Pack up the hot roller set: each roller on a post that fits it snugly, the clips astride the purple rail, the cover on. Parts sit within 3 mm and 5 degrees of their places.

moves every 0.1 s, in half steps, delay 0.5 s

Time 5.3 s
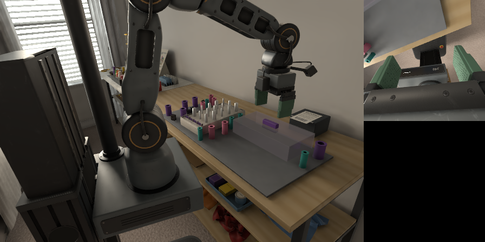C525 R558566394500600500528500404094e481485378

hold
B500500502
B500500506
B500500513
B500500520
B500500527
B500500533
R500500502 B500500539
B500500545
B500500551
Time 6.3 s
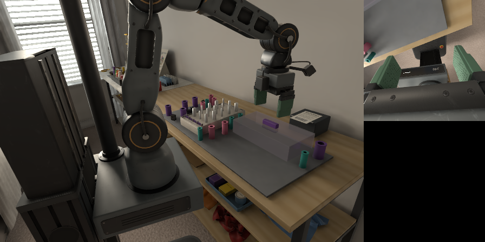C525 R558566396500600500529500404094e481485379

B500500556
B500500561
B500500565
R498500500 B500500570
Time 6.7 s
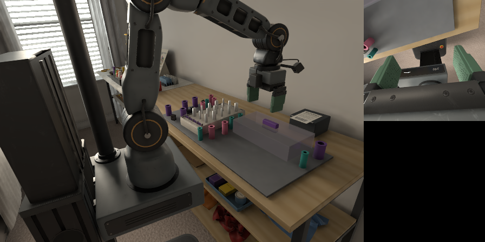C525 R555566405500600500538500407094e480485381

B500500574
B500500578
B500500580
B500500583
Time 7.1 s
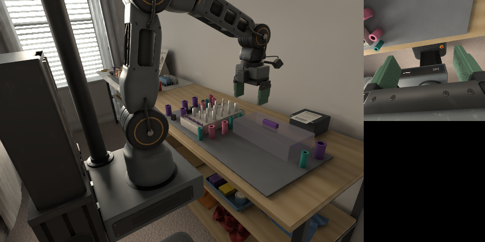C525 R549566421500600500552500414094e478485385

B500500586
B500500588
B500500589
B500500590
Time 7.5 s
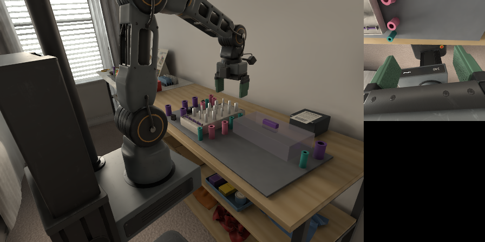C525 R536566440500600500569500427094e475485390

B500500590
B500500590
B500500589
B500500588
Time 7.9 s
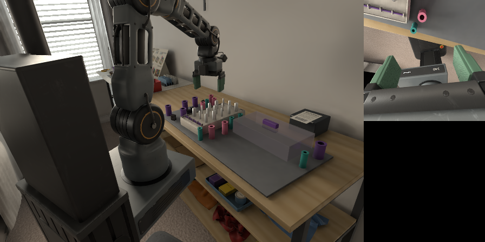C525 R516566458500600500584500446094e469485395

B500500585
B500500583
B500500581
B500500578
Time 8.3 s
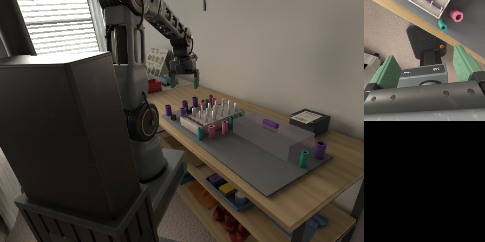C525 R492566472500600500595500469094e462485399

B500500574
B500500569
B500500565
B500500560
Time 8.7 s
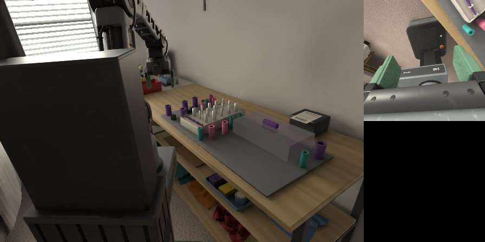C525 R466566478500600500600500494094e455485400

B500500555
B500500550
B500500544
B500500538
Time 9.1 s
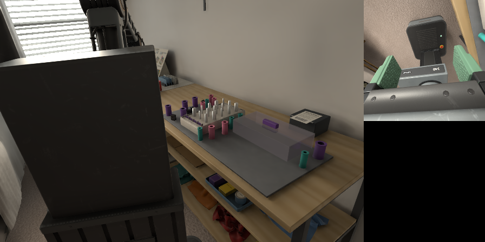C525 R442566479500600500599500516094e449485400

B500500531
R502500502 B500500525
B500500519
B500500513
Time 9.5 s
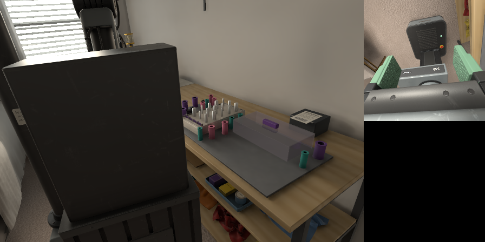C525 R425566476500600500595500531094e444485399

hold
B506500501
B519500499
B534500499
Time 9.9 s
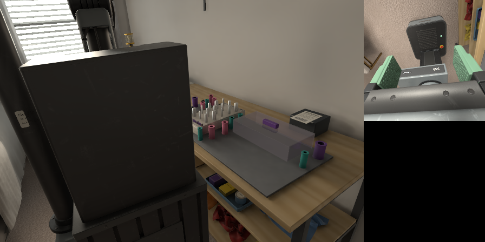C525 R415566473500600500591500540094e442485398

B547500499
B555500500
R500500502 B559500500
B558500500
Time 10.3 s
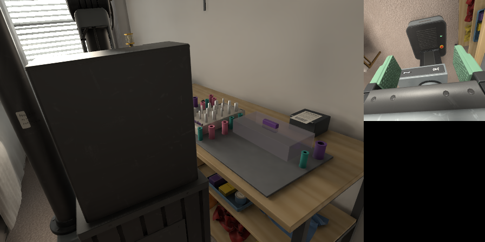C525 R413566472500600501590500543094e441485399

B553500500
B543500500
B530500500
B514500500
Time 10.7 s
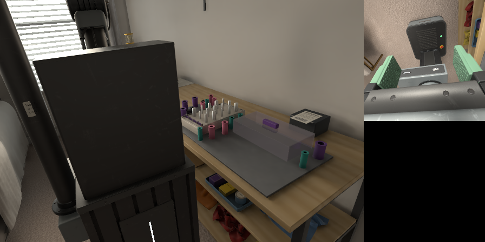C525 R405566488500600500591500543094e433485415

B503500497
B499500490
B500500481
B500500473
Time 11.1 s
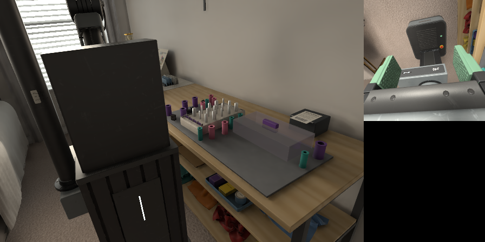C525 R396566509500600500591500543094e424485435

B500500466
R502500500 B499500459
B500500452
B500500445
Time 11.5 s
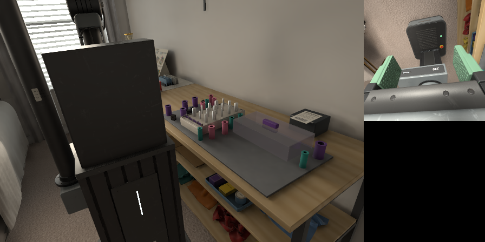C525 R395566512500600500591500542094e423485438

B500500440
B500500434
R502498500 B500500429
B500500424
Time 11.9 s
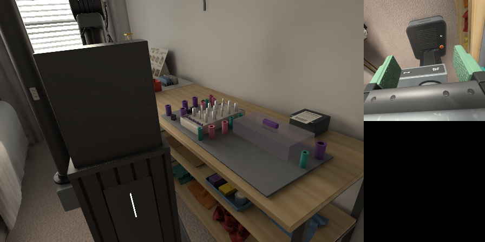C525 R405566515500600500594500533094e425485439

B500500421
B500500418
B500500415
B500500413
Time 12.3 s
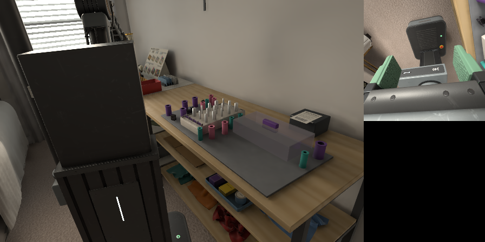C525 R423566518500600500599500517094e430485440

B500500412
B500500412
B500500412
B500500414
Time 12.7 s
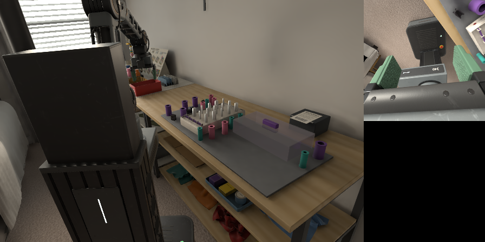C525 R448566518500600500600500494094e437485440

B500500416
B500500418
B500500421
B500500426
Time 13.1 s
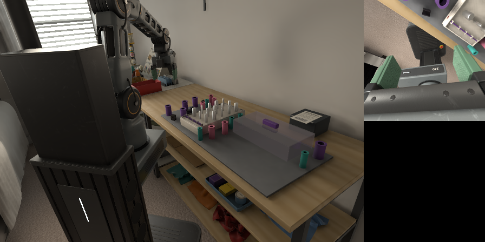C525 R474566511500600501595500469094e444485438

B500500431
B500500436
B500500442
B500500449
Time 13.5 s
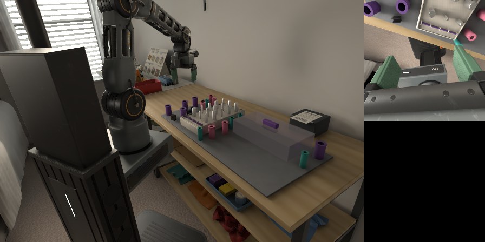C525 R497566498500600501585500447094e450485435

B500500455
R498500500 B500500462
B500500470
B500500478
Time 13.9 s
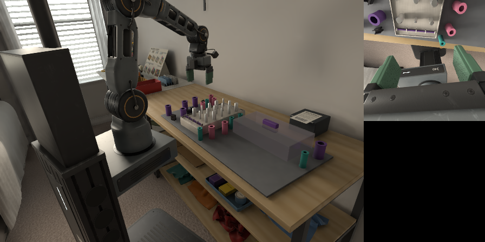C525 R514566484500600501572500431094e455485431

R500500502 B500500485
hold
hold
hold
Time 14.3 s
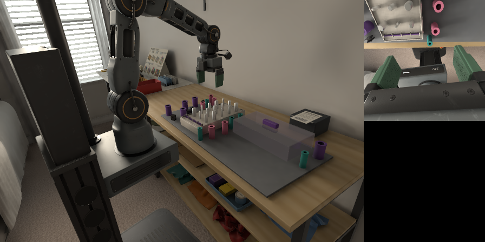C525 R523566472500600500562500422094e458485428

R497524494500500500460 B500500500
R493550491500498500460
R490574485500498500460
R490586483
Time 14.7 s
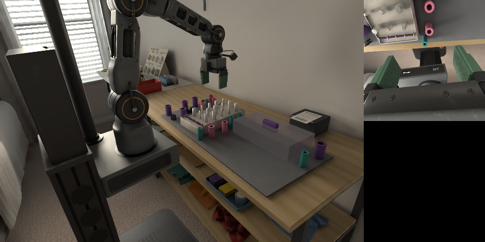C525 R526566468500600500558500419094e458485427

R488594481500498500500
R488594481500498500460
R488582483500498500463
R490568487
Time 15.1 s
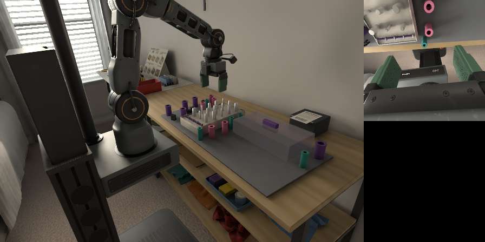C525 R525571467500600500559500419094e459485427

R493548491
R497530494
R498514496
hold
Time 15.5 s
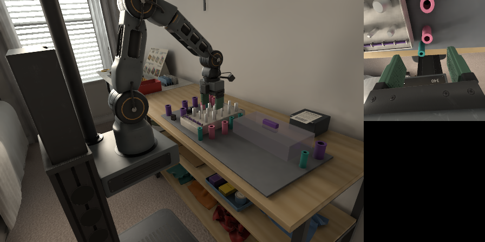C525 R523590463500600500560500420069e466487431

hold
hold
R502506500
R504518500498498500500
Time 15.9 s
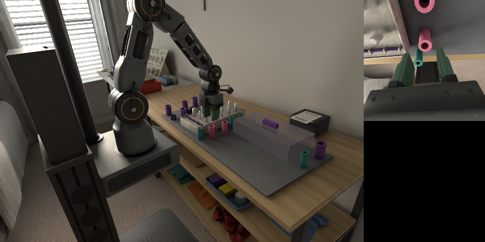C525 R521601461500600500560500420041e471489433

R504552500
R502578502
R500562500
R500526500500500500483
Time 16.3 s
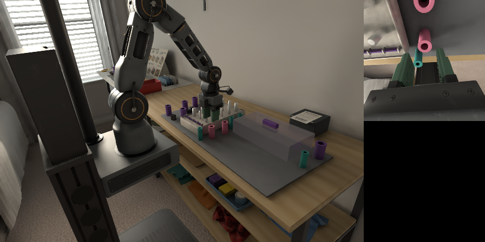C525 R521602461500600500560500420041e471489433

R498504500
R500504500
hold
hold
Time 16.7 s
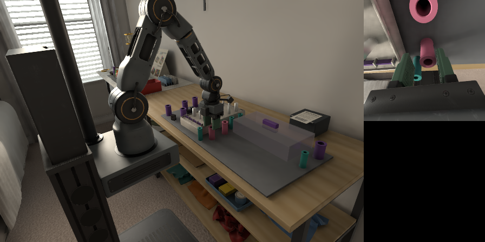C525 R522613461500600499561500421041e479493438

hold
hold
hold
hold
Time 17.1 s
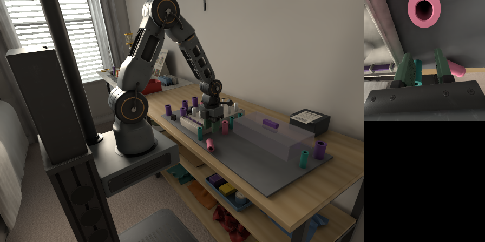C525 R522615461500600499561500421031e481494439

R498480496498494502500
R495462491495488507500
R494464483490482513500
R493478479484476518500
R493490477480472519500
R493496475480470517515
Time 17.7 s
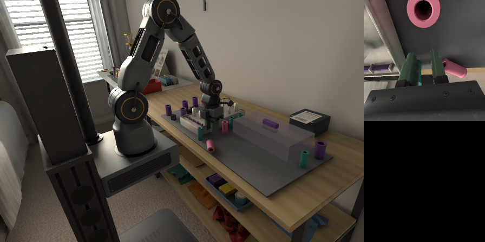C525 R522615461500600499561500421024e481494439

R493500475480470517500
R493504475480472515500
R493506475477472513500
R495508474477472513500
